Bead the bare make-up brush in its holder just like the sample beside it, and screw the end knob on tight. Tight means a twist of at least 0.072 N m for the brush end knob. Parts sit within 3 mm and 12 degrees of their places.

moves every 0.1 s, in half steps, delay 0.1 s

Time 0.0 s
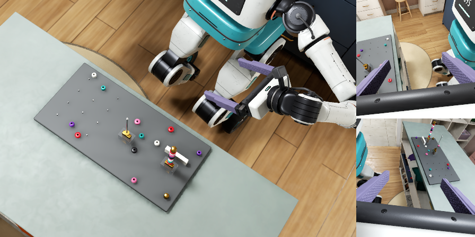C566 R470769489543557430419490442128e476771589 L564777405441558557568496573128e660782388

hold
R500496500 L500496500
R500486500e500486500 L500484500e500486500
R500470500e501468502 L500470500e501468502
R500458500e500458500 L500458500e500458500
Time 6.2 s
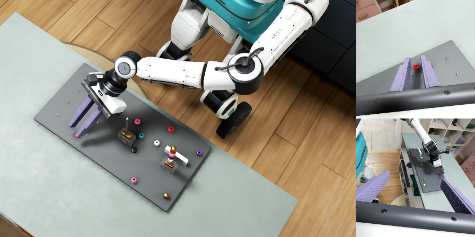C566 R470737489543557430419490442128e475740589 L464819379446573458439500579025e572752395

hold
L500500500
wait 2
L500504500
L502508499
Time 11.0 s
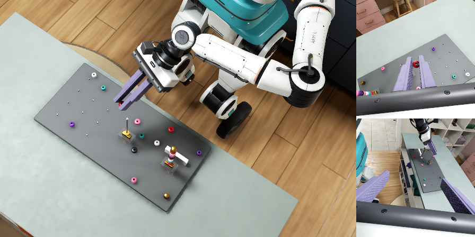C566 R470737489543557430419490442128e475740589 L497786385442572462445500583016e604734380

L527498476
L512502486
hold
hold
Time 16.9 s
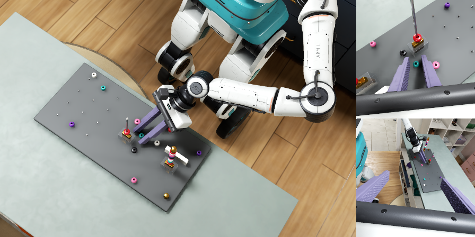C566 R470737489543557430419490442128e476740589 L510826379443577472456500590029e617752378

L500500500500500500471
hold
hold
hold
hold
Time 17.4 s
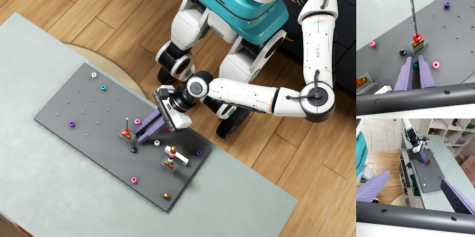C566 R470737489543557430419490442128e476740589 L510826379443577472456500590014e617752378

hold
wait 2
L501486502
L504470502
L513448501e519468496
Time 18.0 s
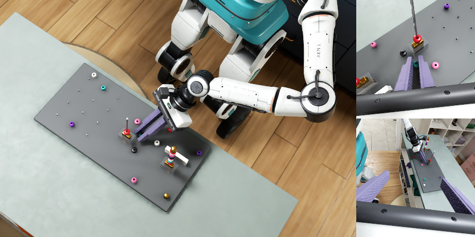C566 R470737489543557430419490442128e476740589 L510824380443577472456500590014e617751378

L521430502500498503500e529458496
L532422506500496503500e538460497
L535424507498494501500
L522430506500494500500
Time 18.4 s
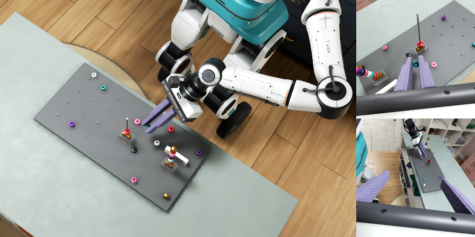C566 R470737489543557430419490442128e476740589 L515809380442576470454500589014e623744377

L502436503500494500500
L478432501502492499500
L460428499500492497500
L453438497500494497500
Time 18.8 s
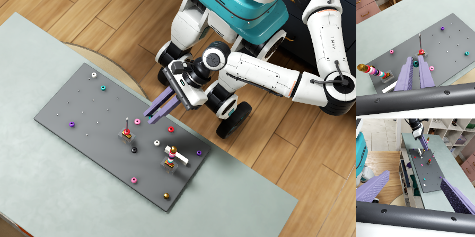C566 R470737489543557430419490442128e475740589 L514794381444576467449500586014e624737378

L452454495500494497500e448472506
L459474495e456476507
L469490495
L483498497
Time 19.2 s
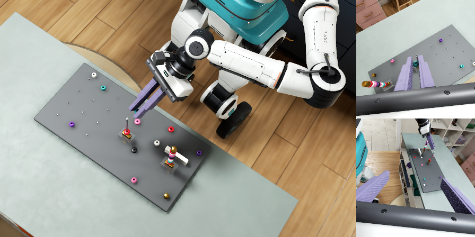C566 R470737489543557430419490442128e475740589 L505785380447577466446501584014e612731379

hold
hold
hold
L491502494
L483502487
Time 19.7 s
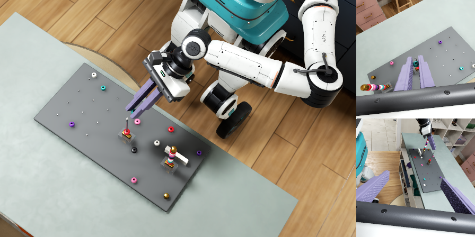C566 R470737489543557430419490442128e475740589 L503785380446577466447500584014e611731379

L481502487
L483502490
L491504494
L495506496
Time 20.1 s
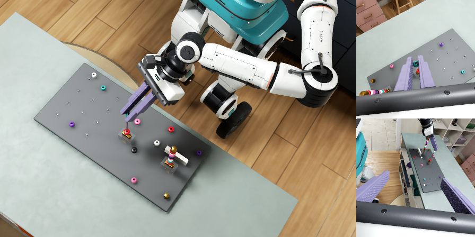C566 R470737489543557430419490442128e475740589 L500786377447577466447500584014e608731379

L499508498
L500508500
L500512500
L500516500
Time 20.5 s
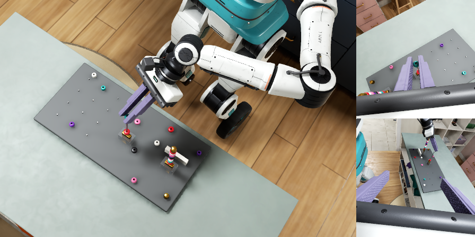C566 R470737489543557430419490442128e475740589 L499787377446577466447500585014e607732379

L500526500
L500538500
L500546500
L500550500
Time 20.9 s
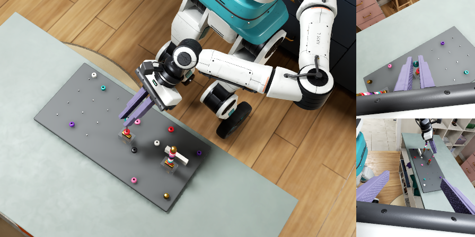C566 R470737489543557430419490442128e475740589 L499793377446577466446500584014e607735379

L500550500
L500550500e497520500
L500548500e497518500
L500540500e497518500
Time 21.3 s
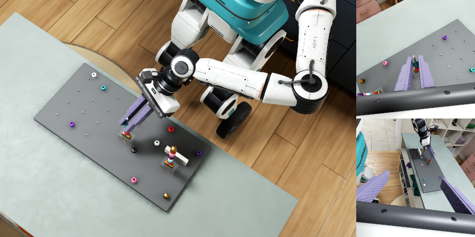C566 R470737489543557430419490442128e475740589 L499804377446577466446500584014e606740379

L500530500
L500518500500500500516
L500510500
hold
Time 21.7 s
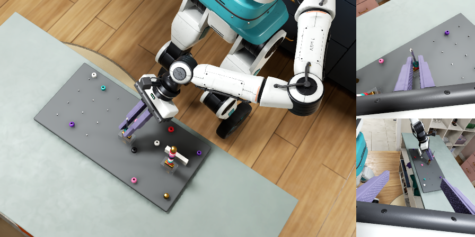C566 R470737489543557430419490442128e475740589 L499811377446577466447500585014e606744379

hold
hold
hold
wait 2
L511496509
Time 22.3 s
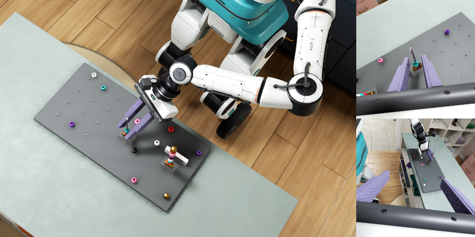C566 R470737489543557430419490442128e475740589 L499812377446577466447500584030e606744379

L525492521
L530490535501502502500
L525492548501506502500
L506500565498510501500e491498501
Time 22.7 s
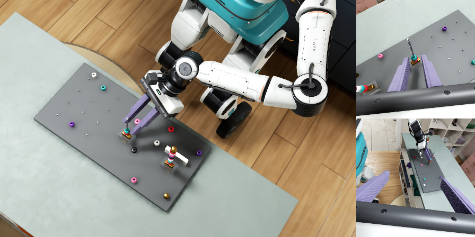C566 R470737489543557430419490442128e475740589 L503810381446577466447500585030e609744378

L481506576498514501500e469502505
L457508583500520500500e445506513
L442510590500522500497e430506519
L433508588500522503507e424506525
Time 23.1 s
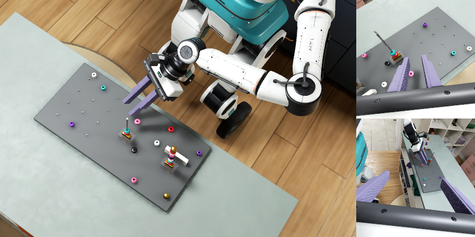C566 R470737489543557430419490442128e475740589 L500811397442576472457500590030e603744380

L430508588500522503500
L431510585501522502500
L431514582501520502500
L437520570498518501500
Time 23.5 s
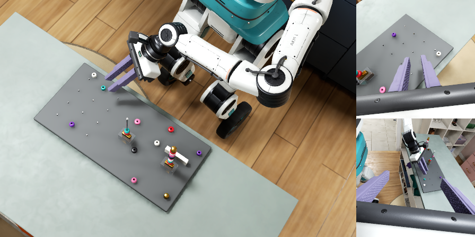C566 R470737489543557430419490442128e475740589 L484813417437576482472500596027e586747386

L446528555498514501500e450514534
L464530532501510502500
L479526513
L491516501
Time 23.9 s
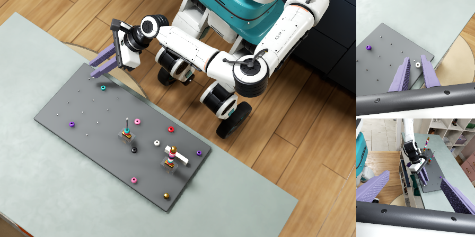C566 R470737489543557430419490442128e475740589 L472818429436576488483500598027e575750393

hold
hold
hold
L502510499
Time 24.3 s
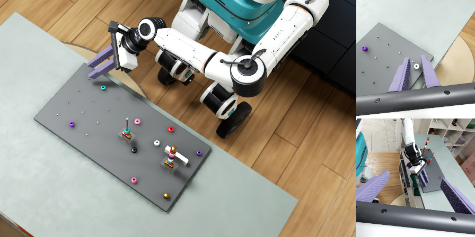C566 R470737489543557430419490442128e475740589 L471821429435575489483500599027e574752394

L502518499
L500522500
L500522500
L500518500
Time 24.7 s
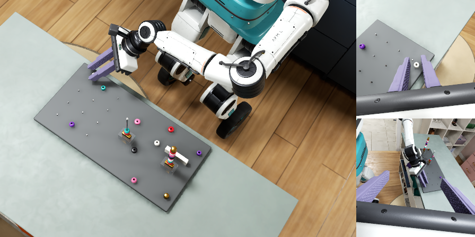C566 R470737489543557430419490442128e475740589 L471824429435575489483500599027e574754394

L499510498
hold
hold
L501500502500500500473
hold
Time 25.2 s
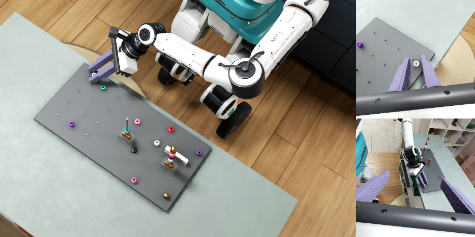C566 R470737489543557430419490442128e475740589 L471826429435575489483500599027e574756394

hold
hold
hold
hold
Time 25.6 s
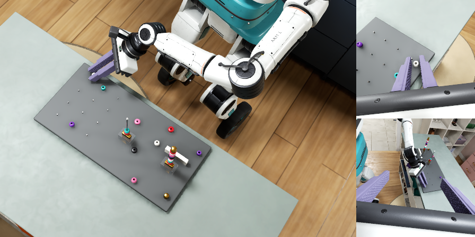C566 R470737489543557430419490442128e475740589 L471826429435575489483500599012e574756394

hold
hold
L500486497
L504468495
L511446485500498500500
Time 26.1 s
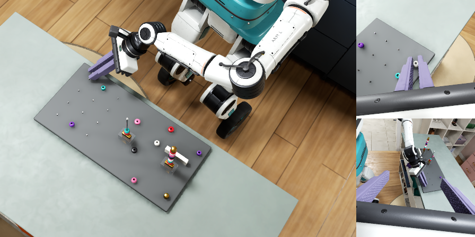C566 R470737489543557430419490442128e475740589 L472824429435575489483500599012e575755394

L522432472500494500500e525454477
Re501496502 L535432452500492500500e539448469
L546436437500490500500
L553442429499488498500
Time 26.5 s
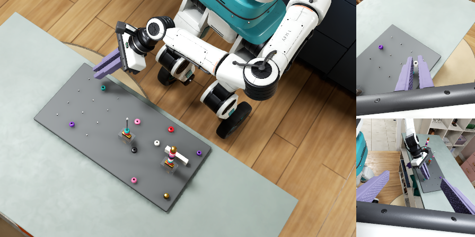C566 R470737489543557430419490442128e476739590 L478810421435575486478500598012e580746389

L556444427499488498500
L556448424502488499500
L555448423502486499500e574464476
L555450423500486500500e573466481
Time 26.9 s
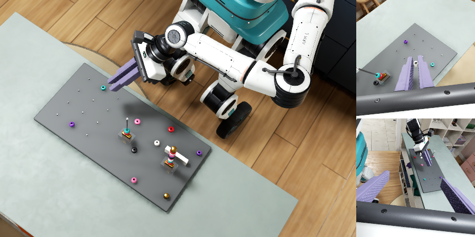C566 R470737489543557430419490442128e476740589 L490798404437575480469499595012e596739382

L553452424499488498500e571472485
L548454420499488498500
L541462423500490500500
L525478440500494500500
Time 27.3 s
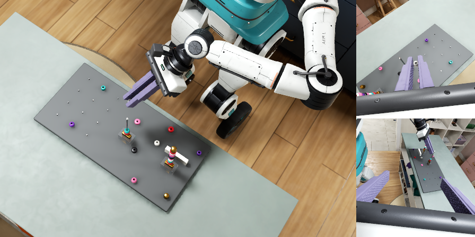C566 R470737489543557430419490442128e475740589 L502787387439575474461500592012e611733379

L508490460
L500498480499498498500
L500500493
hold
